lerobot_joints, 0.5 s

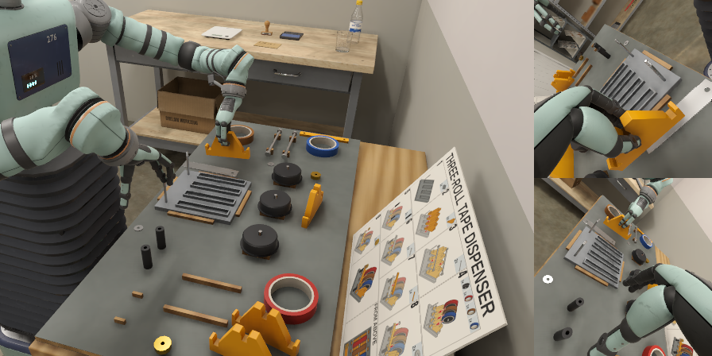R joints 50 70 -28 104 127 -88 -8, 482 -244 190, 0 0 -100, 32 95 0, 81, tips 13 -10 103, 18 89 104, 3 90 105. L joints 55 47 -37 96 113 -95 -15, 500 140 107, 5 10 -99, -1 99 10, 9, tips 13 -26 105, 20 -48 106, 5 -48 105. Torso joints 237. Base. Camera 826 -787 621, -18 82 -54, 97 25 5
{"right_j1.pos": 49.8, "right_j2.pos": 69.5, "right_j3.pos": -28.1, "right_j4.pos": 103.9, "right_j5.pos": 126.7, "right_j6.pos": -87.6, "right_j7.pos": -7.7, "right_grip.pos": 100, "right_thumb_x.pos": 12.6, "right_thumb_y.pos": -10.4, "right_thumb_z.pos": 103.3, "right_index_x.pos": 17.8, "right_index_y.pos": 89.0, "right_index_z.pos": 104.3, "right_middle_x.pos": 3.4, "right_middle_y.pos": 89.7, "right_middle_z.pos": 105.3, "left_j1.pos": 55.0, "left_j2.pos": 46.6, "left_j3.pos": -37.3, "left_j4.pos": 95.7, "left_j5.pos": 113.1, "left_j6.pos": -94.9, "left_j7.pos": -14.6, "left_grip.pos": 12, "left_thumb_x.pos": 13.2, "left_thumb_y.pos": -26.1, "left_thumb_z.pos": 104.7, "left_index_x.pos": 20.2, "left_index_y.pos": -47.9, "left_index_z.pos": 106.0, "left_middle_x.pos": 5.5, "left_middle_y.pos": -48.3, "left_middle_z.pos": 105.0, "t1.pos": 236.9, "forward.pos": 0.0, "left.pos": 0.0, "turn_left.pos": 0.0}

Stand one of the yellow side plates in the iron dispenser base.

{"right_j1.pos": 49.7, "right_j2.pos": 69.5, "right_j3.pos": -28.0, "right_j4.pos": 104.0, "right_j5.pos": 126.8, "right_j6.pos": -87.5, "right_j7.pos": -7.8, "right_grip.pos": 100, "right_thumb_x.pos": 12.6, "right_thumb_y.pos": -10.3, "right_thumb_z.pos": 103.3, "right_index_x.pos": 17.8, "right_index_y.pos": 89.0, "right_index_z.pos": 104.3, "right_middle_x.pos": 3.4, "right_middle_y.pos": 89.6, "right_middle_z.pos": 105.3, "left_j1.pos": 64.4, "left_j2.pos": 30.9, "left_j3.pos": -44.9, "left_j4.pos": 89.1, "left_j5.pos": 102.0, "left_j6.pos": -93.6, "left_j7.pos": -4.9, "left_grip.pos": 0, "left_thumb_x.pos": 15.1, "left_thumb_y.pos": -38.8, "left_thumb_z.pos": 101.2, "left_index_x.pos": 18.7, "left_index_y.pos": -40.4, "left_index_z.pos": 103.3, "left_middle_x.pos": 5.2, "left_middle_y.pos": -43.0, "left_middle_z.pos": 102.8, "t1.pos": 237.0, "forward.pos": 0.0, "left.pos": -0.1, "turn_left.pos": 0.0}
